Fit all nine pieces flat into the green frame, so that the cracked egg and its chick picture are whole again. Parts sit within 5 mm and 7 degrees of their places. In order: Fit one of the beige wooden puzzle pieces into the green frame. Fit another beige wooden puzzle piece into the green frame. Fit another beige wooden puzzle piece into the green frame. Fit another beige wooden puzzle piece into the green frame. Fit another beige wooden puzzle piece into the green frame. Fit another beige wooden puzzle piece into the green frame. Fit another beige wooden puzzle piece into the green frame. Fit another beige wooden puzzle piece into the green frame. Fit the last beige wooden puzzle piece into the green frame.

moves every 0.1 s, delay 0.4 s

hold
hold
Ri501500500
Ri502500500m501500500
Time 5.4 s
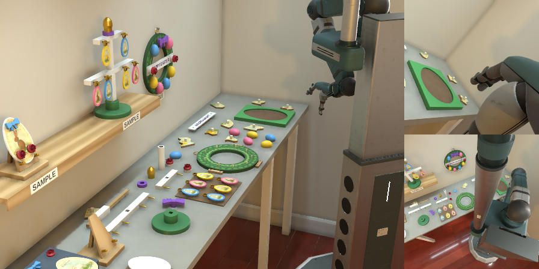C523 R622711849478588542470453583096t515488623i524605624m506606625e621615862

Rm502500500
Rm502500500
hold
Ri501500500
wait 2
B500500498
B499500492
B498500483
B498500473
B497500465
B496500457
R501500500 B496500450
B496500443
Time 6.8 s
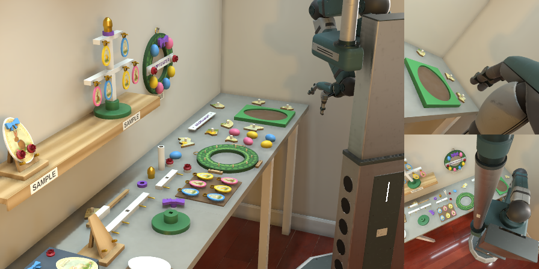C523 R624711849480588543473453584096t515488623i524605624m506606625e623615862

B495500437
B494500431
B493500426
B493500422
B493500419
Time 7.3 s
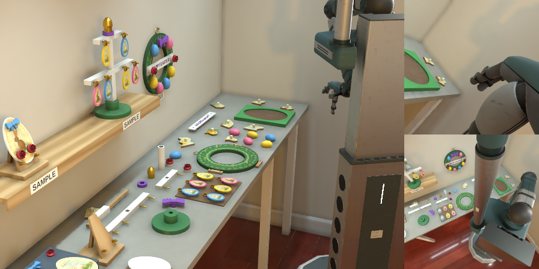C523 R638711852487588546486453587096t515488623i524605624m506606625e639615865

B493501417
B492501415
R501500500 B492501414
B493501415
R501500500500500500500 B493501416
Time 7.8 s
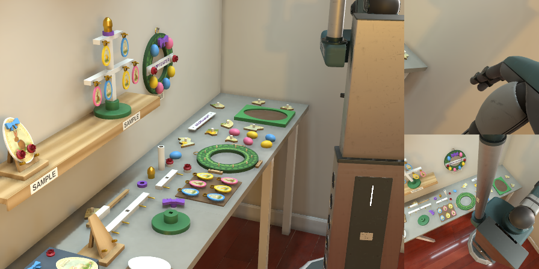C523 R664711851501588547513453587096t515488623i524605624m506606625e666615863

B493501418
B493501421
B493501426
B494500431
B495500436
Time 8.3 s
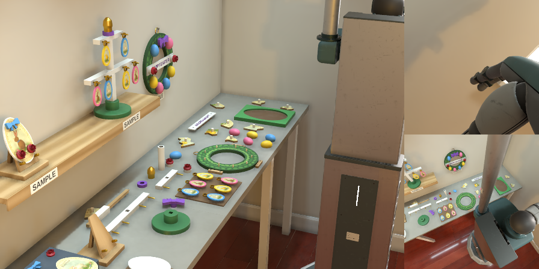C523 R689711842516588545539453579096t515488623i524605624m506606625e695615853

B495500442
R500500500 B495500448
B496500455
R499500500 B497500463
B498500472
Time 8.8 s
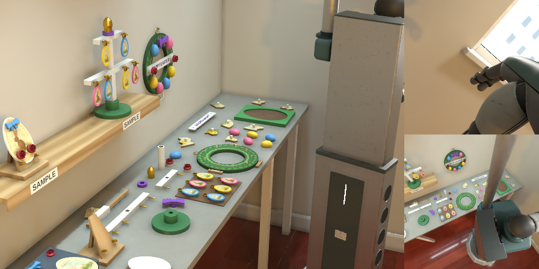C523 R707711828527588539558453566096t515488623i524605624m506606625e716615837

B498500481
B499500489
B498500497
R500499501 B494500504
B485500510
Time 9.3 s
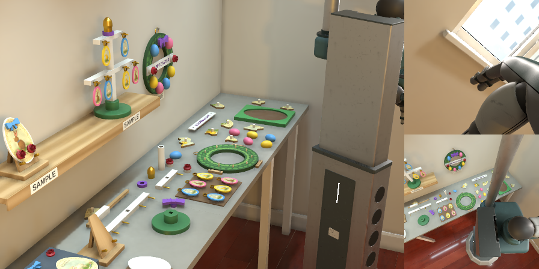C523 R715711819532588535567453558096t515488623i524605624m506606625e726615825

B476500516
B468500521
B461499526
R499500500500500500500 B453499531
B447498534
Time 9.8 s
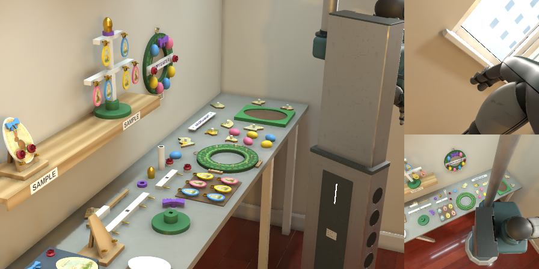C523 R712711817531588535567453558096t515488623i524605624m506606625e724614823

B441498536
B437498539
B432498541
B430497545
B428497546
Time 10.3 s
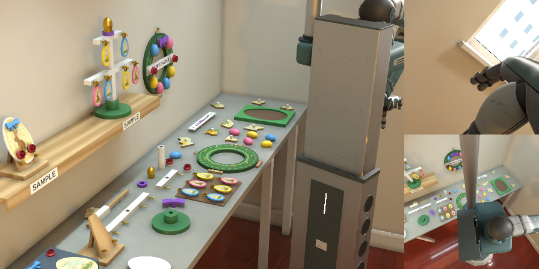C523 R687711807527588539560453565096t515488623i524605624m506606625e701615815

B427497546
B427497545
B428497545
B431497543
B434497540
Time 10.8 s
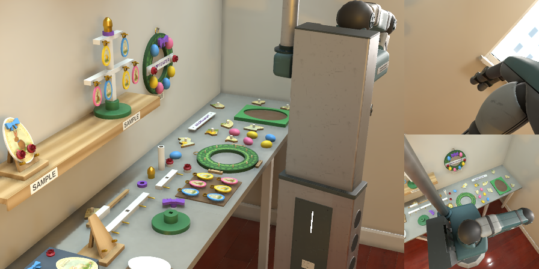C523 R657711788522588542550453573096t515488623i524605624m506606625e667615796

B438497538
B443498534
B449498530
B455499527
B463499523
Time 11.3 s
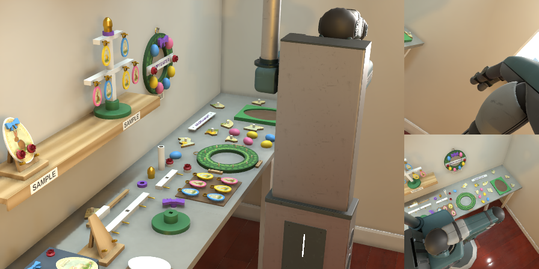C523 R626711761515588545537453580096t515488623i524605624m506606625e634615771

B471499518
R501501501 B480499513
B488499507
hold
hold
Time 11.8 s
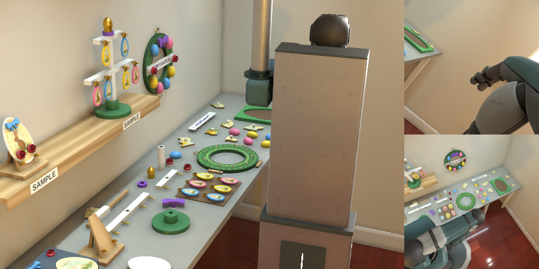C523 R607711739510588547528453583096t515488623i524605624m506606625e615615750

hold
hold
hold
R502500506t500508501i500489501m500492500 B500500500
R504500515t500511501i500485501m500488500
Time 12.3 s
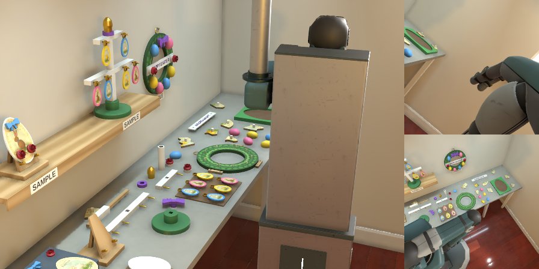C523 R604711734508588547526453584096t515488623i524605624m506606625e611615745

R506500525t500513501i500487500m500488500
R506499532t500512500i500489500m500488500
R504498541501498500500t500512500i500488500m500488500
R498496549501495499500t500512500i500487500m500488500
R482491551502491499500t500512500i500488500m500488500
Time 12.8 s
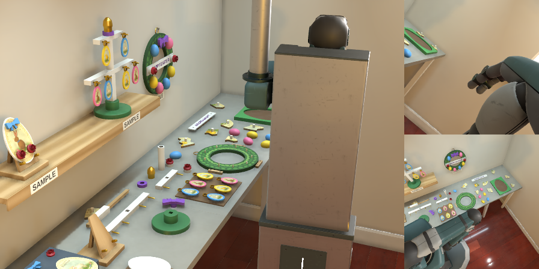C523 R605711738508588547526453584083t515497624i524593626m506597625e611613746

R466487548503487499500t500511500i500488500m500488500
R452486540504485499500t500510500i500488500m500488500
R444486533504483499500t500509500i500492500m500488500
R440485526504483499500t500510500i500494500m500493500
R438485521504483499500t500509500m500495500
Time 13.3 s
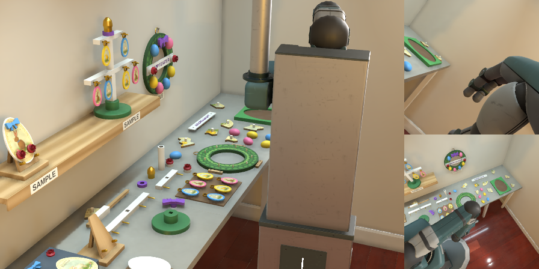C523 R601709762505587549518451585048t515514624i524575625m506579625e605598748

R436486516504484500500t500504500m500496500
R435486512504484500500i500498500m500499500
R434486507504484500500t500504499i499497499m500497499
R433487503504485501500t500500499i500499500m500499500
R434487498504485501500t500501500i500501500
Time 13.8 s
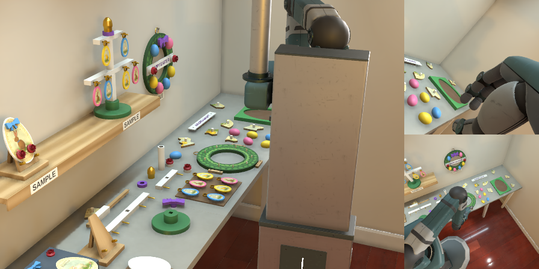C523 R571701778491583555491445583021t515528625i524564626m506566626e582588749

R434487493503485501500
R435487486502485500500
R437487481502485500500
R439486474501485501500
R441486468500486501500
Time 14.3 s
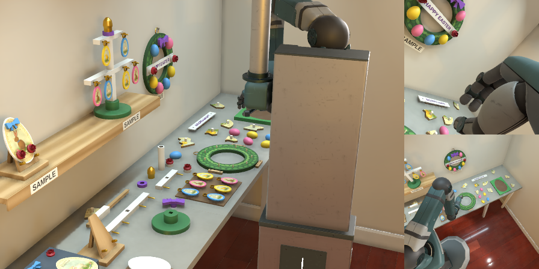C523 R537694780476579556470439573018t515530624i524563625m506563625e559582743

R445487462499486500500
R449486458499485499500
R453487453499486499500
R456486450498486499500
R460486447498486498500
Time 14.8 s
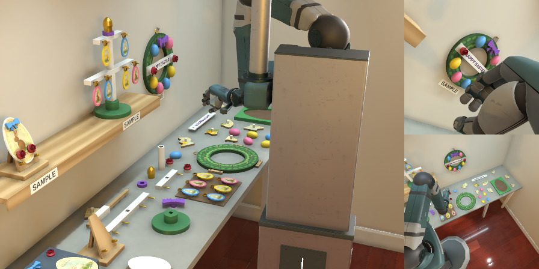C523 R505687768462578549452438562018t515530624i524563625m506563626e541576731

R463486445498485498500
R465487443498485498500
R468486442498486498500
R472486442499486498500
R477488444499487498500
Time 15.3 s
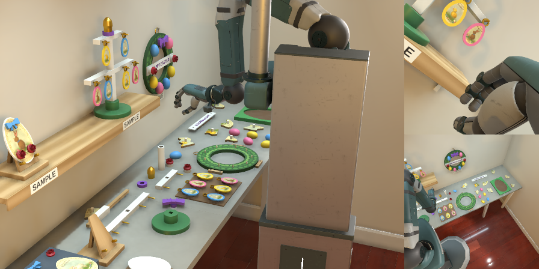C523 R481680743453581536436441549018t515530624i524563625m506563626e528566715

R481489448499488498500
R485490452499489498500
R488491457499490499500
R490492462499492499500
R492493468499493499500
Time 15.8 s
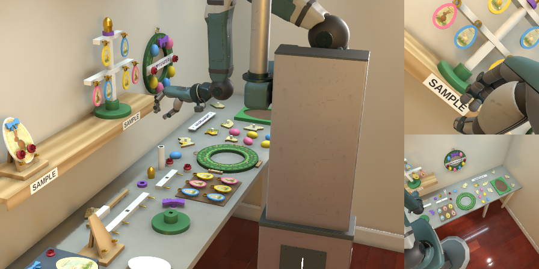C523 R466673713449583522423445532018t515530624i524563625m506563626e521557696

R495494473499494499500
R497495478499495499500
R498496484
R499499491500498500500
hold
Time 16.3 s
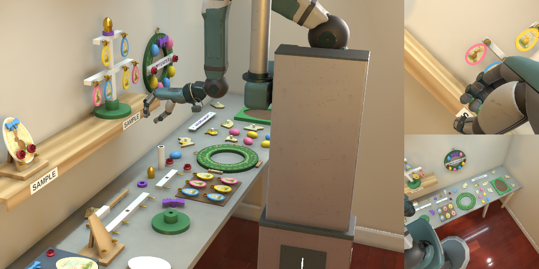C523 R461669694449585513418447521018t515530624i524563625m506563626e520551683

hold
hold
hold
R500502500
R500506500e500506500
R500511500e501511500
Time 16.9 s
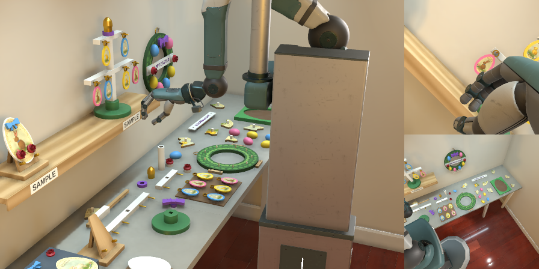C523 R460668688449585511417448517018t515530624i524563625m506563626e520550679

R500516500e501516500
R500520500e500520500
R500524500e499524500
R500527500e498527501
R500526500e498526500
R500524500e499524500
